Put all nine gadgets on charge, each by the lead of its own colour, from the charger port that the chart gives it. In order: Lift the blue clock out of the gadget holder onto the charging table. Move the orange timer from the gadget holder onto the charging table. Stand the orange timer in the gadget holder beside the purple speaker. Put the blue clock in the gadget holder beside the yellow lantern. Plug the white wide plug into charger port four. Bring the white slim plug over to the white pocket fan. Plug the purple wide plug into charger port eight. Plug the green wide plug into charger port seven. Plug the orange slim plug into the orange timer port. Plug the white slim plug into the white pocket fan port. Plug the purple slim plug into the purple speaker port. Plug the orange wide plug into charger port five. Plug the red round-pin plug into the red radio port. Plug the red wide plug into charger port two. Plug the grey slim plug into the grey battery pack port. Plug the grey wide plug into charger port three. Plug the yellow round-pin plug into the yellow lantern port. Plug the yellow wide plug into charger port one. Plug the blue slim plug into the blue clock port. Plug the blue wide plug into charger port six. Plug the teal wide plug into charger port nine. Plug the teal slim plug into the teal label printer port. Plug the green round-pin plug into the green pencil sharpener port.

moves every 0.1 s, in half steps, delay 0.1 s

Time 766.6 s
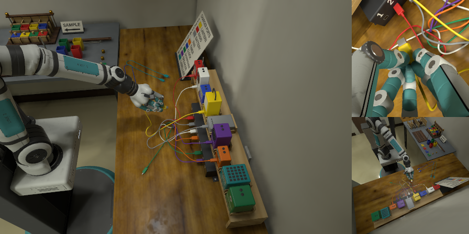C552 R488697427564576510424565500003t500485643i516497653m507504646r496503647l490496652e385591371

R567552536488486500500m489490492r510489494
R543538523496492500500t500501500i472507487r510489493
R518516508r510489493l523509488
Ri471507486m488490491r510488492
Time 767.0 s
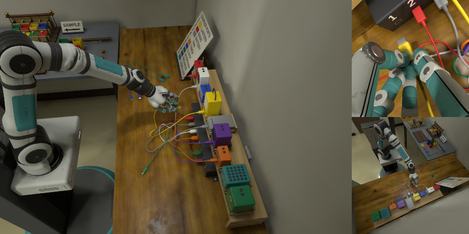C552 R500708434563577511424564488002t500486643i516497654m508504647r497502649l490496652e397595380

hold
Rm487489492
hold
R498498498l524507487
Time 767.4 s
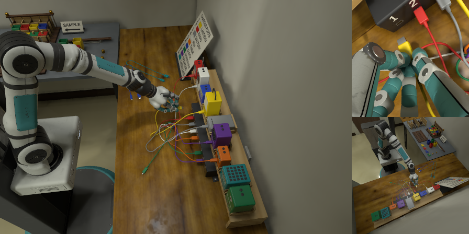C552 R500708434563576511424564489001t500486643i515496654m506503647r495501649l489497652e397595380

Rt500501500l524508487
hold
hold
Rm489490493l525509487
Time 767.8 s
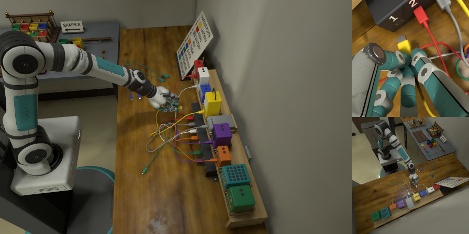C552 R500708434564576511424564489000t500487643i514495653m505502647r495501649l489496652e397595380

R500498498r513488491
R504500500t500499500i475508488m490492494r512490492l524509488
R508504502498498500500t500498501i477508489m491493495r510492494l521508490
Rt500499501i475508488m490492494r510490493l523509489
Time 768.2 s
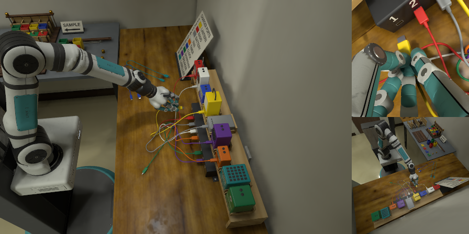C552 R501708434564576511424564489000t500486643i514495653m506502648r495501649l489495652e398595381

R500500498500500500500t500501500i474509487m489491492r511489492l524509487
Rt500502499i473509486m488489491r512488491l526510486
hold
Ri473509486
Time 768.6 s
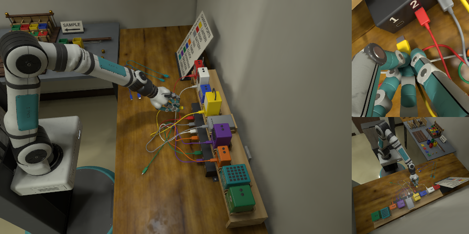C552 R501709434563577511424564488000t500487643i514495653m506502649r495501649l488495653e399595381

hold
R498496498
hold
hold
hold
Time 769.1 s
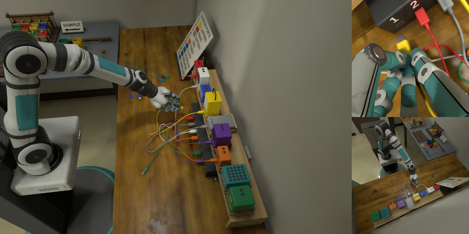C552 R501709434563577511424564488000t500487643i514495653m506502649r495501649l488495653e398595381

R504506496500500494500
R510516496502498486500
R512520498502496484500
R512520496502496484500
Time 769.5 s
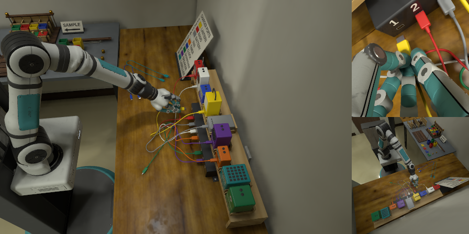C552 R504712434570570513431571487000t500487643i514495653m506502649r495501649l488495653e401596382

R514520496502498484500
R514522498502496482500
R510516500502496486500
hold
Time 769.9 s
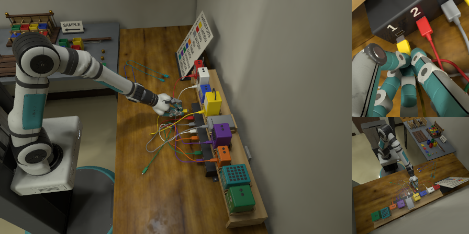C552 R507716434576563515438578487000t500487643i514495653m506502649r495501649l488495653e405599385

R500498498502500498500
hold
hold
hold
R506502500498498506500
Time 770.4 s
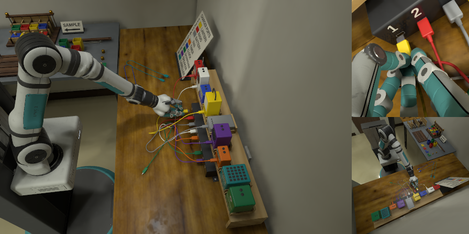C552 R507716434576562516439578487000t500487643i514495653m506502649r495501649l488495653e406599385

R514504502498498510500
R514504502
R506504500
R502502500
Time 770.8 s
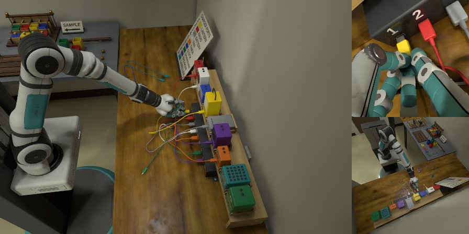C552 R509718435573566516435575486000t500487643i514495653m506502649r495501649l488495653e408600386

R500502500
R500502500
R500502500
R500500500
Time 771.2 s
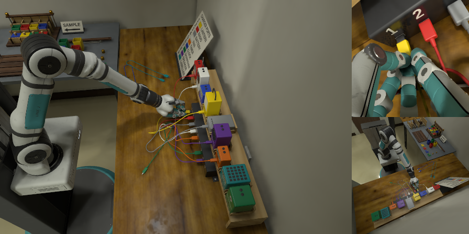C552 R510719435573566516435575486000t500487643i514495653m506502649r495501649l488495653e408601387

R500500500
R502498500
R504498498
R504496498
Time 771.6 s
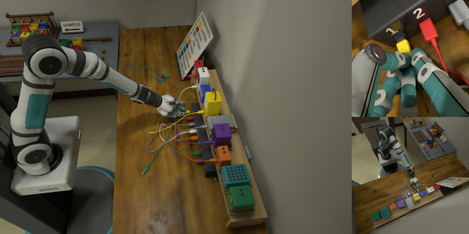C552 R510719436574566516436575486000t500487643i514495653m506502649r495501649l488495653e409601387

hold
hold
hold
R504496498
R504496500
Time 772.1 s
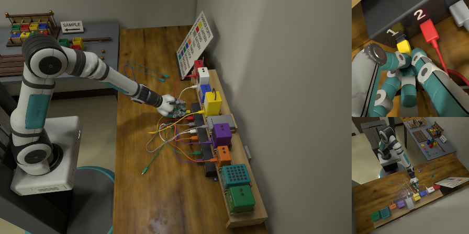C552 R510719436573566516435575486000t500487643i514495653m506502649r496501649l488495653e409601387

R504496498
R504496496
R504498496
R506500500
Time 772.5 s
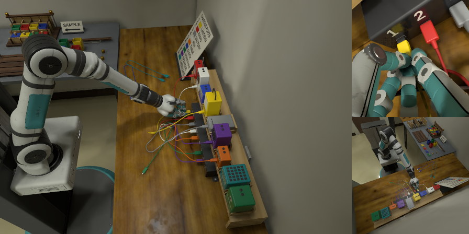C552 R510718435573566516435575486000t500487643i514496653m506502649r496501649l488495653e409601387

R506498500
hold
R506496498
hold
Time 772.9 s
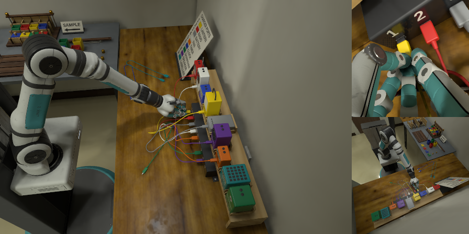C552 R511719435573566516435575486000t500487643i514496653m506502649r496501649l488495653e409601387

hold
R506496498500500502500
R504494498500500506500
R504492498500500508500
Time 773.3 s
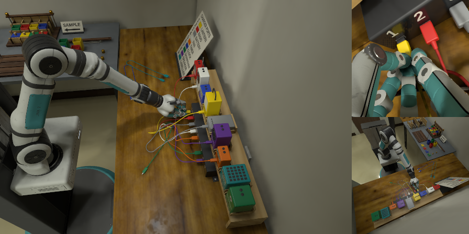C552 R511719435572567515434574486000t500487643i514496653m506502649r496501649l488495653e409601386

R504492500500500508500
R506494500500500508500
R508494500500500506500
hold
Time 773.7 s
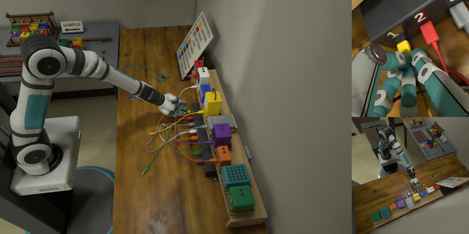C552 R511718435568572515430570486000t500487643i514496653m506502649r496501649l488495653e409600385

R508498500
R510498500500500500500
R512498500
hold
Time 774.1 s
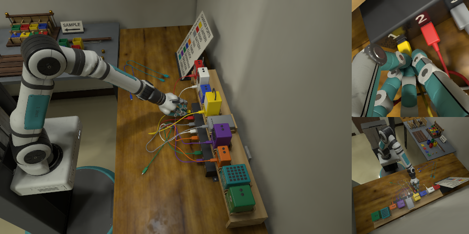C552 R511718436567573515429569485000t500487643i514498653m507503650r496502649l488497652e409601386

hold
hold
hold
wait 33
R508496496500496502500
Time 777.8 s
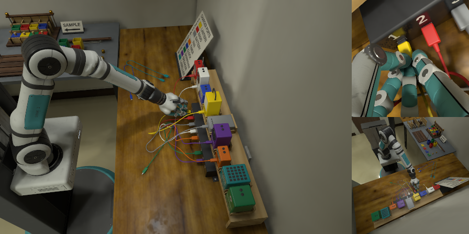C552 R511718436567573515429569485000t500487643i514498653m507503650r496502649l488497652e409601386

R508494494500492506500
R508494494500490506500
R510494496500492506500
R510494500500500504500
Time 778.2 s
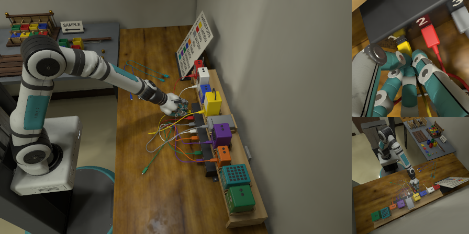C552 R512717435563575518427566481000t500487643i514498653m507503650r497502649l488497652e409600384

R510496502500508502500
R510498502500504500500
R512498500500498500500
hold
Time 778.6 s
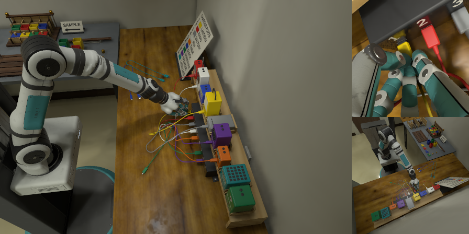C552 R512717435562577516425564482000t500487643i514498653m507504650r497502649l488497652e409600384

hold
hold
hold
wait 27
R508500500502502494500
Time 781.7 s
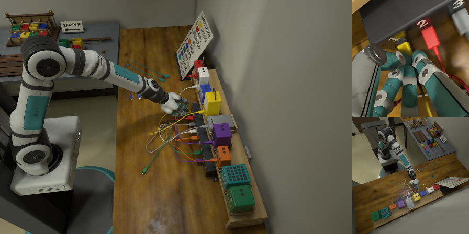C552 R512717435562577517425564482000t500487643i514498653m507504650r497502649l488498652e409600384

R506502502502504490500
R506504502502506490500
R508502502502506488500
R508500502502502488500
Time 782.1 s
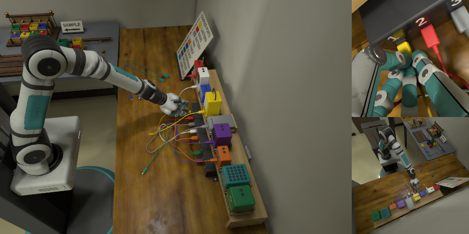C552 R512718435567572515429569485000t500487643i514498653m507504650r497502649l488497652e409601386

R510500500500498492500
R512498498500498498500
R512496498500498502500
hold
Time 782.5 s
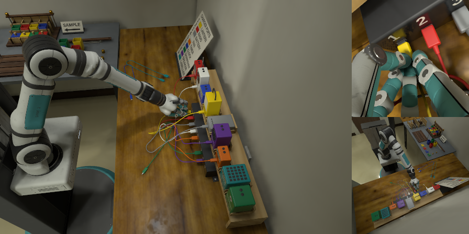C552 R512718435568571516430570484000t500487643i514499653m507504650r497502649l488497652e409601386

hold
hold
hold
hold
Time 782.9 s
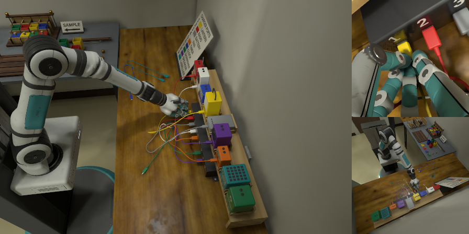C552 R512718435568572516430570484001t500487643i514498653m507504650r497502649l488497652e410601386

hold
hold
hold
hold
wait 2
